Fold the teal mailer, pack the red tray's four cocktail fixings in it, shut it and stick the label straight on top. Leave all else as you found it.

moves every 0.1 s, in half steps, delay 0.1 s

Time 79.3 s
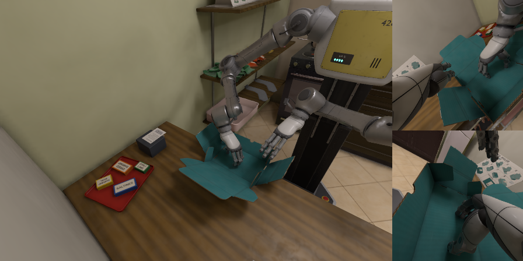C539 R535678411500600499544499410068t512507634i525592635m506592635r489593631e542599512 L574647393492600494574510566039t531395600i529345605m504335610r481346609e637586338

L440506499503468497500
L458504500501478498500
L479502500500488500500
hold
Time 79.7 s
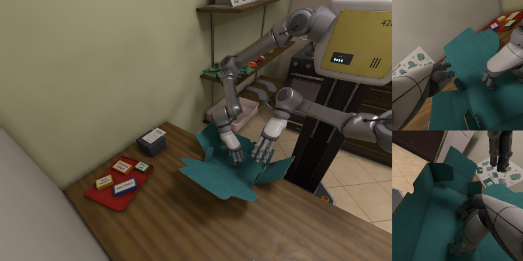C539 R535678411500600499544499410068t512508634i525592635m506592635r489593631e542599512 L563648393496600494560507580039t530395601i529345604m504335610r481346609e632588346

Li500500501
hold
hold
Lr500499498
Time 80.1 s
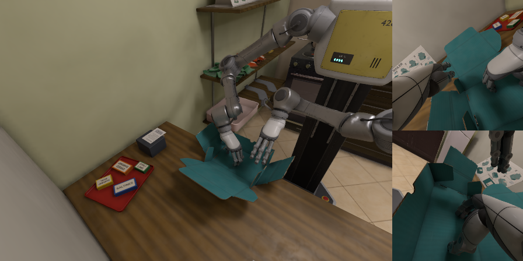C539 R535678411500600499544499410068t512507634i525592635m506592635r489593631e542599512 L563648393496600494559507580040t530395601i529345605m504335610r481346609e632589346

Lt496515514i499502501m500501500
Lt488555533i498506504m501506503r501498496
Lt481597530i497507504m502514503r504500497
Lt481617502i497506503m502520502r506508499
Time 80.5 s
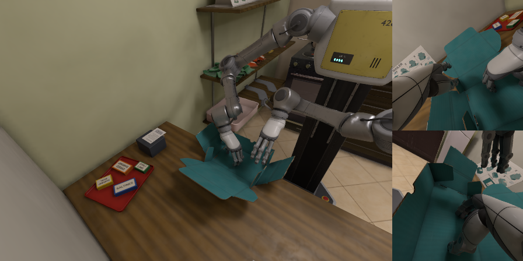C539 R535678411500600499544499410068t512507634i525592635m506592635r489593631e542599512 L563648393496600494559507580085t519448634i527351609m505343614r483347610e632589346

Li498506503m501511498r506509499
Lt494548479i499505502r503504498
Lt498518487m500502498r501501498
Lt499508493
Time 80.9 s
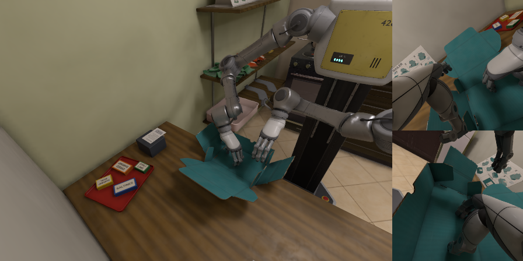C539 R535678411500600499544499410068t512507634i525592635m506592635r489593631e542599512 L563648393496600494559507580104t506537617i525358612m506355612r489356609e632589346

hold
L494512486503500497500t500501499
L482532461511502493500e512494481
L475550445515502490500e518496476
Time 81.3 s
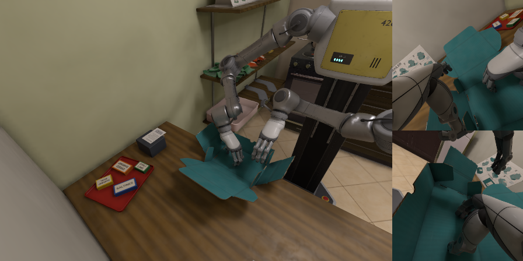C539 R535678411500600499544499410068t512508634i525592635m506592635r489593631e542599512 L561651390498600497560503580104t506539615i525358612m506357612r489357608e633588344

L475558443515500490500e518502480
L483554459511500493500e512510493
L490546478506500495500e508512500
L499534496502500499500
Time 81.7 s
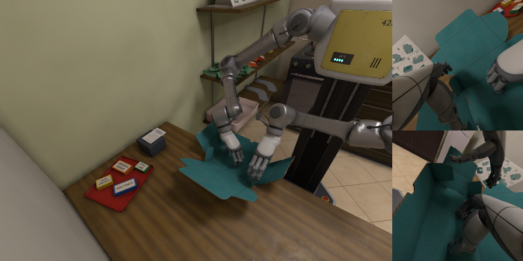C539 R535678411500600499544499410068t512507634i525592635m506592635r489593631e542599512 L558662382504600505560493580104t506539615i525358612m506357612r489357608e636589342

L507522506
L512514514
L518508522
L521502529500498500500
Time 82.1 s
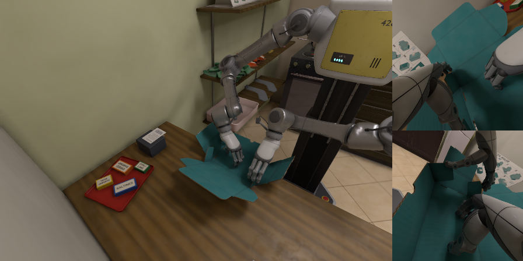C539 R535678411500600499544499410068t512507634i525592635m506592635r489593631e542599512 L560665385504600505560493580104t506539615i525358612m506356611r489357608e637592344

L524498532500496500500
L525500535500494500500m500503502e498510512
L525502537502494501500m500503503
L525504537502494499500m500504504
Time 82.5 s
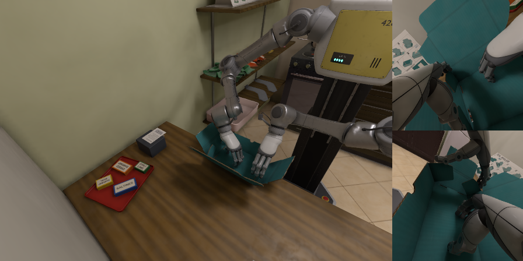C539 R535678411500600499544499410068t512507634i525592635m506592635r489593631e542599512 L564664391503600505557494582104t506539615i525358612m506355610r489357608e637595346

L523508536
L518512530499496498500m500506504
L512518522496494501500
L506524514490494505500m500506504
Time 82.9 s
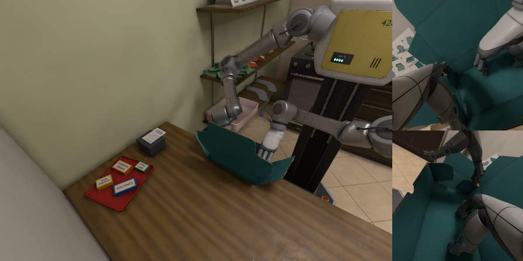C539 R535678411500600499544499410068t512508634i525592635m506592635r489593631e542599512 L568666397502600503554497584104t506539615i525358612m506356612r489357608e637598351

L502528509485494508500
L499524504487494509500
hold
hold
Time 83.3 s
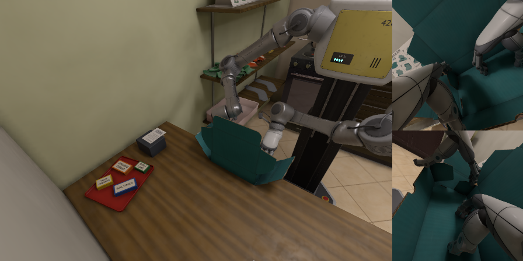C539 R535678411500600499544499410068t512508634i525592635m506592635r489593631e542599512 L568669399495600493551509586104t506539615i525358612m506357612r489357608e636601356

hold
Lt501491509
Lt501489510m500504503
Lt501492507
L499508496m501506504
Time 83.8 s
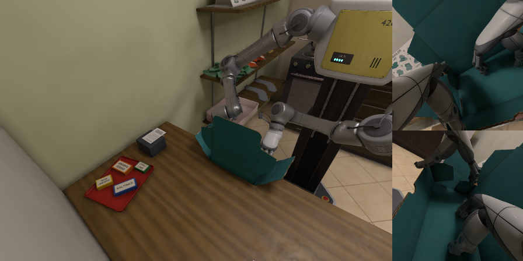C539 R535678411500600499544499410068t512508634i525592635m506592635r489593631e542599512 L568669399496600494551507586104t506534621i525358612m506357612r489357608e636601356

Lt501497502
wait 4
Lt501486508
Lt502485509
hold
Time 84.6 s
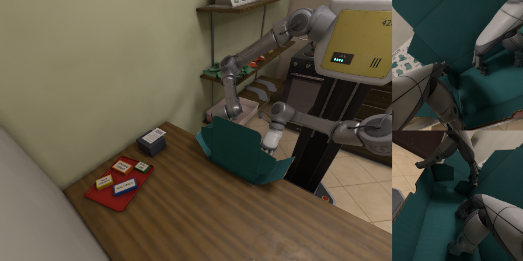C539 R535678411500600499544499410068t512508634i525592635m506592635r489593631e542599512 L568669399496600494551507586104t506532622i525358612m506357612r489357608e636601356

Lt501488507
Lt501492504m501506504
hold
hold
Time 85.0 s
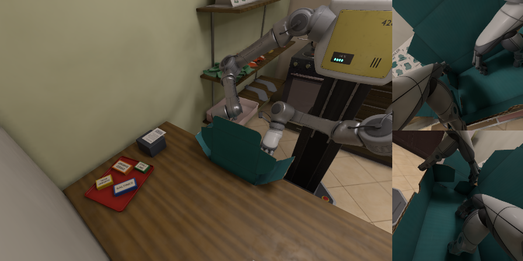C539 R535678411500600499544499410068t512508634i525592635m506592635r489593631e542599512 L568669399496600495551507586104t507527626i525358612m507357613r489357608e636601356

hold
hold
Lt502485507
Lt502484508
hold
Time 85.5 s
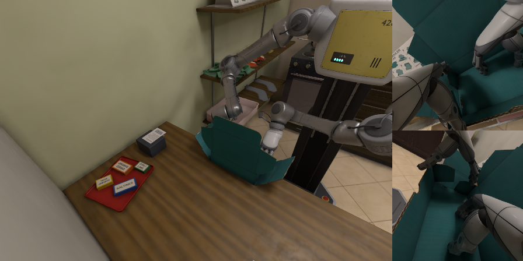C539 R535678411500600499544499410068t512508634i525592635m506592635r489593631e542599512 L568669399496600495551507586104t507527626i525358612m507357613r489357608e636601356

hold
hold
hold
hold
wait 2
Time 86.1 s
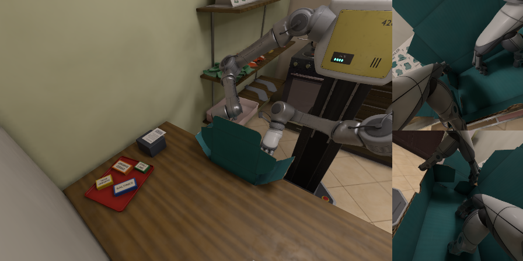C539 R535678411500600499544499410068t512508634i525592635m506592635r489593631e542599512 L568669399496600495551506586104t507525627i525358612m507357613r489357608e636601356

Lt502486506
hold
Lt502486506
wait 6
Lt502486506
Lt502485506
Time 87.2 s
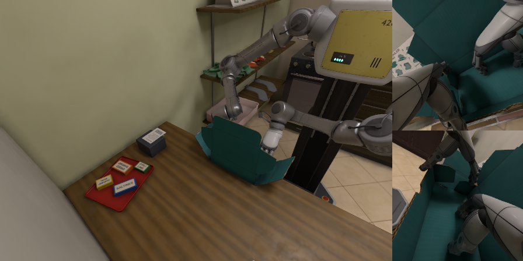C539 R535678411500600499544499410068t512508634i525592635m506592635r489593631e542599512 L568668399496600495551506586104t507523628i525358612m507358613r489357608e636601356

hold
hold
Lt502486505
hold
hold
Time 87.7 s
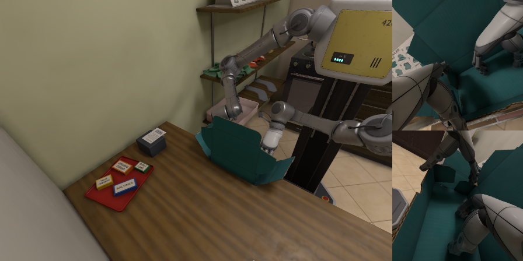C539 R535678411499600499544499410068t512508634i525592635m506592635r489593631e542599512 L568668399497600496551505586104t507523628i525358612m507358614r489357608e636601356

hold
hold
L497508491506500495500e500492492
L497502491515500490500e503490484
L496502493e504494487
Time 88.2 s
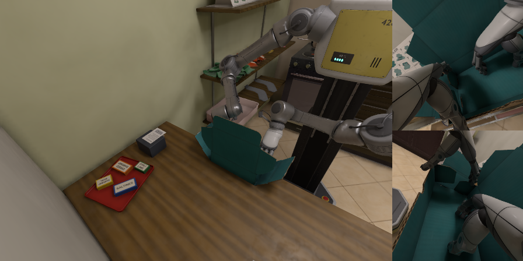C539 R535678411500600499544499410068t512508634i525592635m506592635r489593631e542599512 L568667399500600500551500586104t508514631i525358612m507360613r489357608e636599354

L499508496507500496500t501492503
Lt501494502
Lt501494502m501502503
Lt501495502
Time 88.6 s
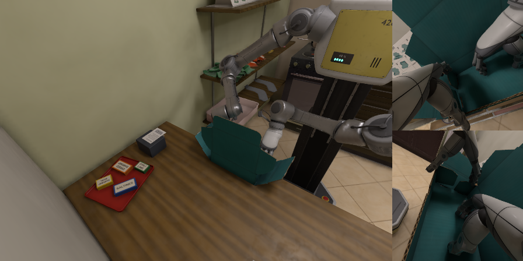C539 R535678411500600499544499410068t512508634i525592635m506592635r489593631e542599512 L568667399500600501551499586104t509507634i525358612m507360613r489357608e636599354

Lt501494502
hold
hold
hold
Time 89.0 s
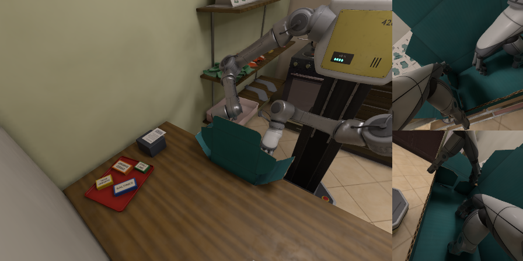C539 R535678411500600499544499410068t512508634i525592635m506592635r489593631e542599512 L568667399500600501551499586104t510504635i525358612m507360613r489357608e636599354

hold
L497508491506500495500
L493504488508500494500
hold
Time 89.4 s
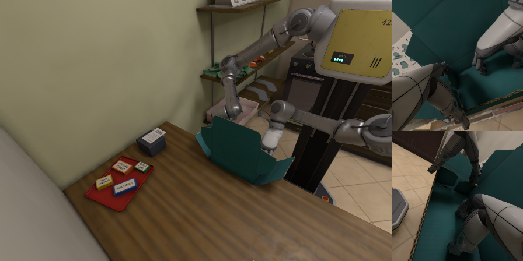C539 R535678411500600499544499410068t512508634i525592635m506592635r489593631e542599512 L567666398501600502551498586104t510503635i525358612m507362614r489357608e636599353

Lt501496501
Lt501494501
Lt501492502m501500502
Lt501492502
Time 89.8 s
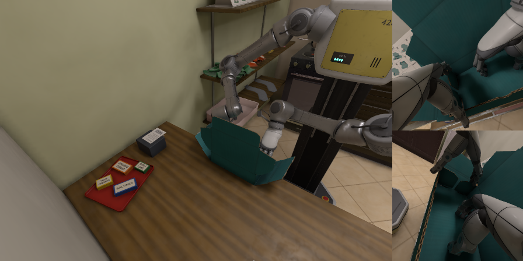C539 R535678411500600499544499410068t512508634i525592635m506592635r489593631e542599512 L567666398501600502551498586104t510500636i525358612m507362614r489357608e636599353

Lt501493501
Lt501495501m501499502
hold
hold
